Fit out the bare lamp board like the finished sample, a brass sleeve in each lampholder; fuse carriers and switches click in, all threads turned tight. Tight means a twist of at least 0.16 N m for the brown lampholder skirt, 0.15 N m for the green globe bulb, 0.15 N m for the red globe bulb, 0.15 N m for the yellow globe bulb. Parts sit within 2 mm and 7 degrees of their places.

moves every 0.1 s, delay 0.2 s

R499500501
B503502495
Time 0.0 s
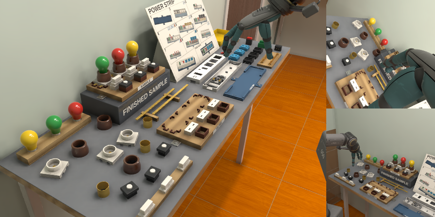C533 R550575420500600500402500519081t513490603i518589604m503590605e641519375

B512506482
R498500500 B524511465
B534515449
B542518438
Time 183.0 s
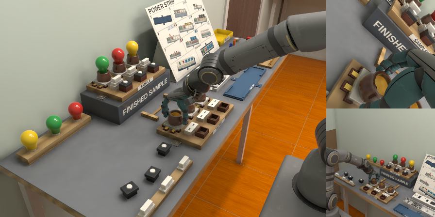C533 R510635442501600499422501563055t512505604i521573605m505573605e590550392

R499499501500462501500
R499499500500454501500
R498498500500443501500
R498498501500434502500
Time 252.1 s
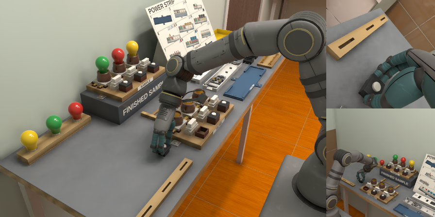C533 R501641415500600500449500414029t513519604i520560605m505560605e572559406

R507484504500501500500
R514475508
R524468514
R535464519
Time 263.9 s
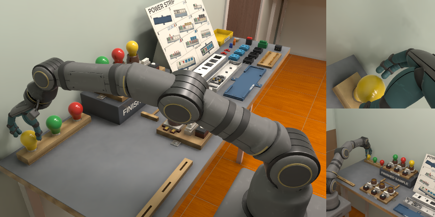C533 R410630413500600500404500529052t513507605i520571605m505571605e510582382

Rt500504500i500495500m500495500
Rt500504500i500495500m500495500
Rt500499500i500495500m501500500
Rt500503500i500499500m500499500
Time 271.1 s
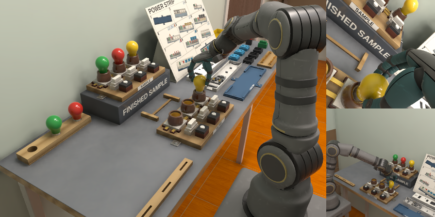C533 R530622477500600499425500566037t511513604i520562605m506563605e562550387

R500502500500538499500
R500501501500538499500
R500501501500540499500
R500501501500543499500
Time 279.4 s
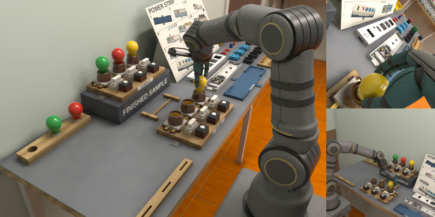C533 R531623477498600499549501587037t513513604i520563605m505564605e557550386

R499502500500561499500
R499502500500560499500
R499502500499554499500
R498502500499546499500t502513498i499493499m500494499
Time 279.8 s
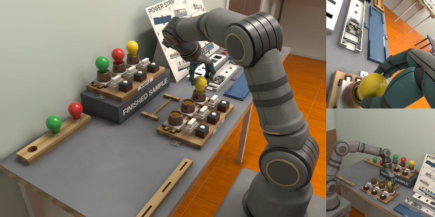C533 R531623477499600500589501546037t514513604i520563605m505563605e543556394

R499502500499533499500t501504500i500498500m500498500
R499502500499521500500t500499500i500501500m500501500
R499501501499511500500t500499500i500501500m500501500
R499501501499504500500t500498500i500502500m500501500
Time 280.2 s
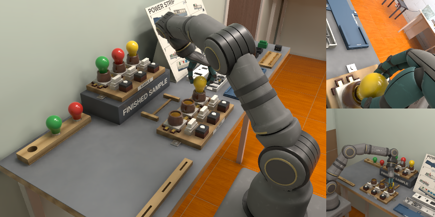C533 R531623476500600501600500490039t513513604i521564606m505564606e535565404

R499500501499494500500t500498500i500502500m500502500
R499500500500483500500t500494500i500506500m500506500
R500499500500466500500t500495500i499507500m500507500
R500499500500450500500t500497500i499505500
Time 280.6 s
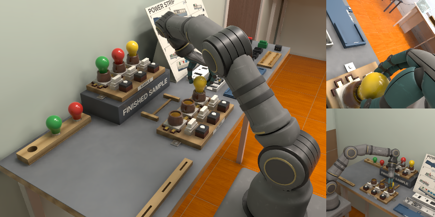C533 R531623477500600500599500485043t513511604i521566606m505566606e534567406

R500498500500439500500m500502500
R499498500500433500500
R499498500501432499500m500499500
R499499500501432500500
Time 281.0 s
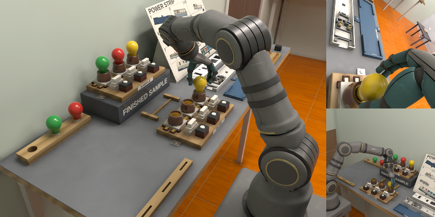C533 R531623477499600500592501539054t513506604i520572606m505573606e540559397

R499499499501432500500
R499499499500433500500
R499499500501438500500
R500499501501445500500
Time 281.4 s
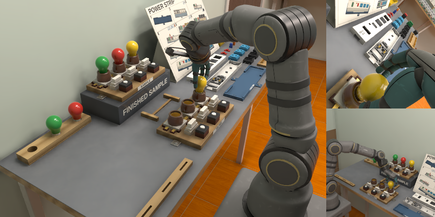C533 R530623477500600499540501592053t513506604i520572606m505572606e554551386

R501499502501450501500
R501498502501453501500
R501499502501454501500
R500498502501453501500
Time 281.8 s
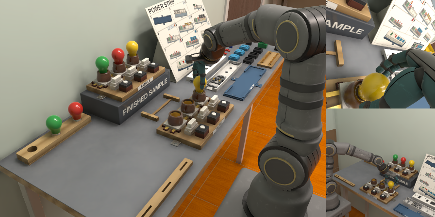C533 R530623476501600499478501598053t513506604i520572606m505572606e563549382

R500499502500447501500
R499498502501440501500
R498498503501434502500
R498498502501431502500
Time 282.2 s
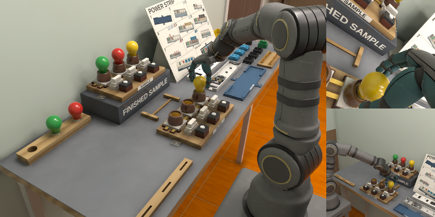C533 R531623476501600499432502573053t513506604i520572606m505572606e562550385

R499499502500430502500
R499500500499431501500
R500501500499431501500
R500502499499434500500t500504500i500498500m500497500
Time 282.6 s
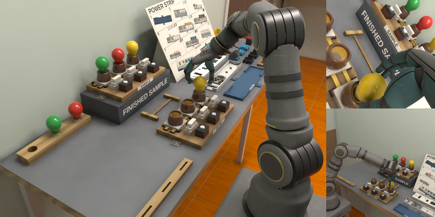C533 R530622477501600501400501507053t513506604i520572606m505572606e557555399

R501502500499444500500t500505500i500497500m500495500
R501501500499457500500t499505500i500496500m500495500
R501500500499474500500t499505500i500496500m500495500
Rt500504500i500496500m500494500
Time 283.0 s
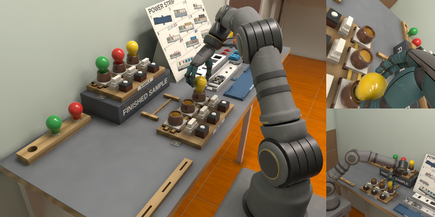C533 R530622477500600501415501447049t513509605i520571606m505570606e554565415

Rt500504500i500495500m500494500
Rt500499500i500495500m500499500
Ri500494500
Rt500505499i500498499m500496498
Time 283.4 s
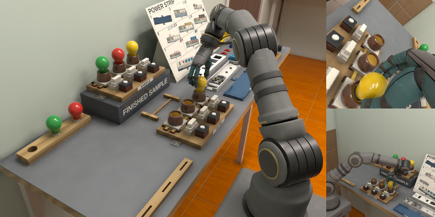C533 R531623476500600500429500429040t513512605i520566606m505564606e553570420

Rt501513498i500496499m500493498
Rt501514498
hold
Rt501513498i499494499m500493498
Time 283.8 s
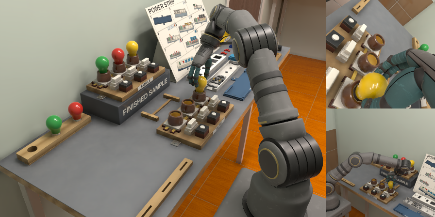C533 R531623476500600500429500429038t513513604i520564605m505563605e553570420

R500500500500511500500
R500501499500530500500m500492498
R500501499500547500500t501514498
R500502499500556500500i499494499
R500502499500560501500t502516497i499493499m499491498
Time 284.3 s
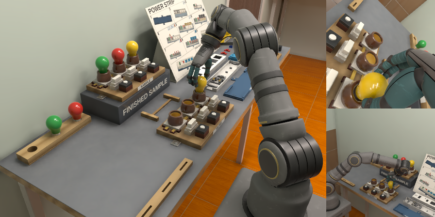C533 R530623477500600500423500437038t513513604i520564605m506563605e553568418

R500502500500561501500t503517497i499492499
R500502500500561501500
R500502500499561500500m500491498
R500502500499559500500
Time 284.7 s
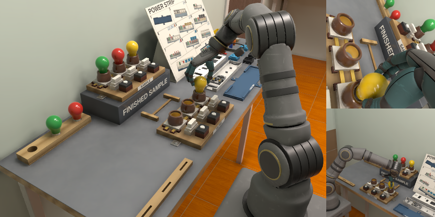C533 R531623476500600501400500495038t512513604i520564605m505563605e556557405

R500502499500556500500
R500502499500551501500
R500502499500546500500
R500502500500542500500
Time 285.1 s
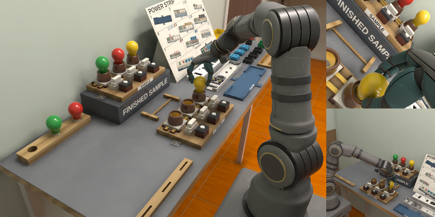C533 R531623477500600500418501557038t512513604i520564605m505563605e560551391

R499502500500539500500
R499502500500538500500
R498502500500537500500
R498502500500538500500
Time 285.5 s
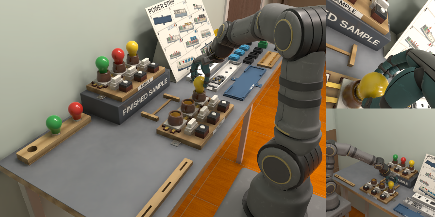C533 R531623476500600499454501589037t513514604i520564605m505563605e563549383

R499502500501541499500
R499502501501546499500
R499502501501551499500
R499502501500556499500
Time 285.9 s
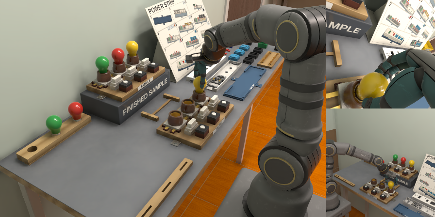C533 R531623476499600499494501600037t513514604i520564605m505563605e563549382

R499502501500559499500
R499501501500561499500
R499502501500562499500e452522526
R499502500500562499500
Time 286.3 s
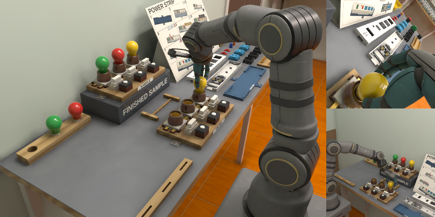C533 R531623476499600500550501587038t513514604i520564605m505563605e555551387

R499502500500561499500
R499502500500557499500
R499502500499550499500i499493499m500492498
R499502500499538499500t501508499i500496499m500496499
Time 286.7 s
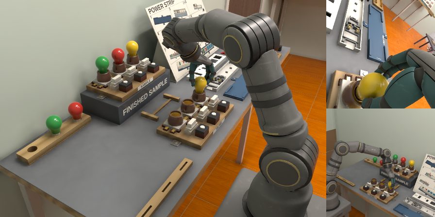C533 R531623476499600500593501536037t513513604i520564605m505563605e541558395

R499502500499526500500t500499500i500501500m500499500
R499501501499515500500m500501500
Rt500498500i500502500m500501500
R500500501500498500500t500498500i500502500m500502500
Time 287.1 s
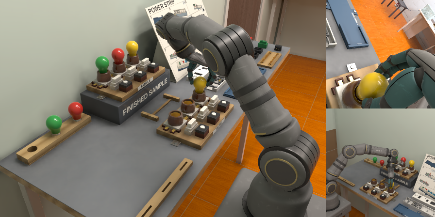C533 R531623476500600501599500490039t512512604i520564605m505564605e534566404

R500500500500488500500t501497500i500503500m500503500
R500499500500473500500t501495500i500506500m500508500
R500499500500456500500t500496500m500506500
R500498500500442500500t500498500
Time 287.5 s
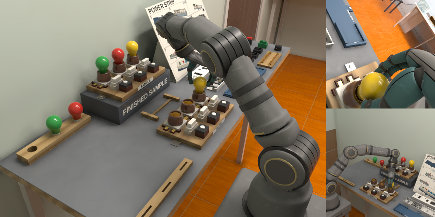C533 R531624477500600500599500486043t512510604i520567605m505566605e533567405

R500499500500435500500
R499499500500432500500
R499499500501432500500
R498499500501432500500
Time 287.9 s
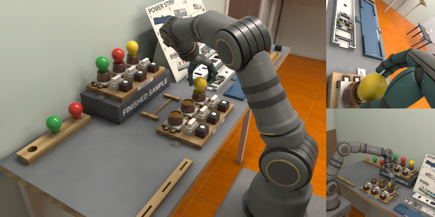C533 R531623477499600500591501541053t513507604i520572605m505572605e541558395

R499499499501432500500
R499499499501436500500
R500499500501443500500
R500499501501449501500
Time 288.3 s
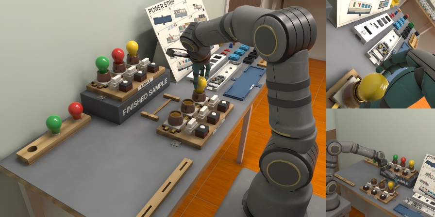C533 R531623477500600499538501593053t513507604i520572605m505572605e556551385

R501499502501453501500
R501498502501455501500
R501498503501455501500
R500498502500451501500
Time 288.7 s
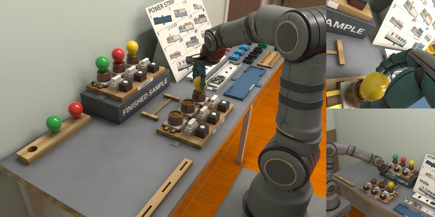C533 R530624476500600499478501598053t513507604i520572605m505572605e563549382

R499498502501443501500
R498498502501436501500
R498499502501432502500
R499499502501431502500
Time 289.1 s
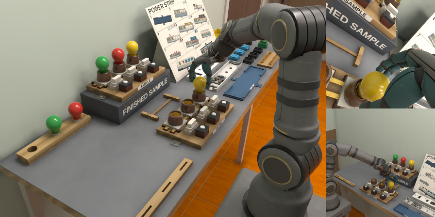C533 R531623476501600499432502573053t513507604i520572605m505572605e561550387

R500500501500431501500
R500501500500431501500
R500502499499431500500t500502500i500499500m500499500
R501502499499438500500t500506500i500495500m500495500
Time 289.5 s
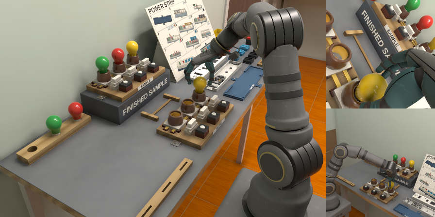C533 R530623477500600501400500508053t513507604i520572605m505572605e556556402

R501501499499449500500
R501500500499466500500t500506500i500495500m500495500
R500500500t500504500i500495500m500495500
Rt500499500i500495500m500495500
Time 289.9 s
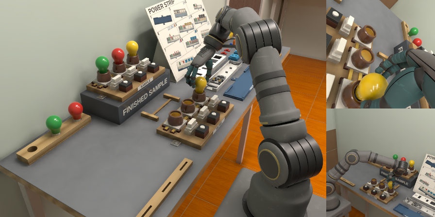C533 R531623476500600501419500441045t513511604i520568605m505569605e553567417

R499500500500498500500i500495500m500495500
Rt500504500i500499500m500498499
Rt500513499i499497500m500497499
Rt500519497i499495499m500495498
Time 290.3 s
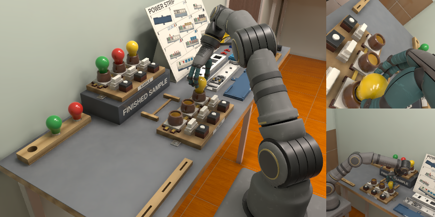C533 R531623476500600500429500429041t513511604i520564605m505564606e552570419

Ri499493499m500493498
Rt500518497i499491499m500491498
hold
R499500500500504500500t501519496i499490498
R499501500500518500500t501520496m500490498
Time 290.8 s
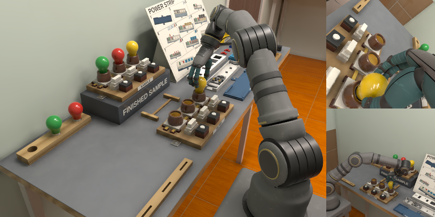C533 R531623476500600500429500429038t513514604i520564606m505564605e552570420

R499501500500535500500
R499502500500548500500m500490497
R499502500500554500500
R499502501500555500500
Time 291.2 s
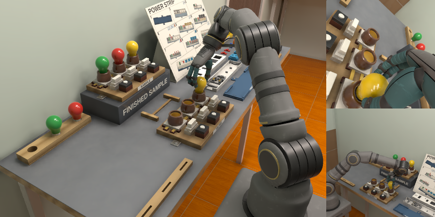C533 R531623476500600500416500446037t513514605i520563605m505564605e553567417

R499502501500556501500
R500502501500556501500
R500502501500556501500
R500502501500555500500
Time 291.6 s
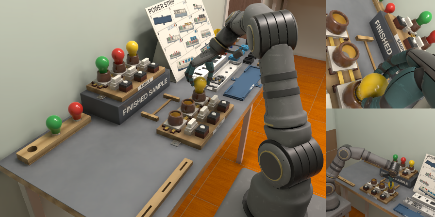C533 R530623476500600500400500504037t513513605i520563605m505563605e556557405

R500502501500554500500
R500502501500550500500
R500502501500546500500
R500502501500541500500
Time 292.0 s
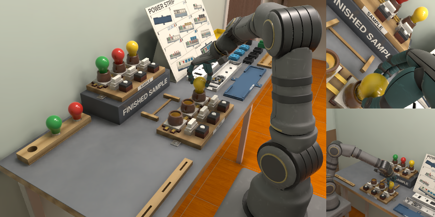C533 R530623476500600500420500561037t513514605i520563605m505564605e560551391

R500502500500538500500
R500502500500536500500
R500502500501536500500
R499502501501537500500
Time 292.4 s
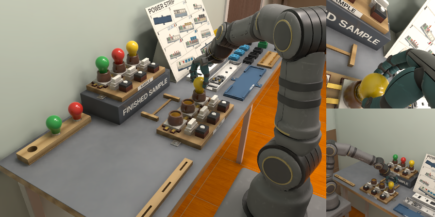C533 R531624476500600499456501590037t513514605i520563605m505564605e563550384

R499502501501539500500
R500502501500543499500
R500502501500547499500
R501502501500551499500t504520496
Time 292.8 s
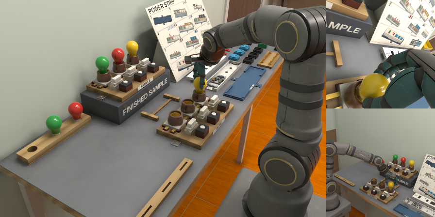C533 R530624476499600500489500599037t512514604i520563605m505565605e563549382

R500502501500554499500
R500502501500556498500e457513518
R500502501500555498500
R500502500500549498500
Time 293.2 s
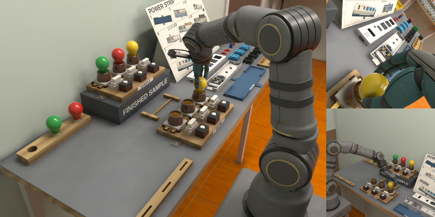C533 R531624477498600500548501588037t513514605i520564605m505564605e556551386

R500502500500539499500
R500502500500525499500
hold
hold
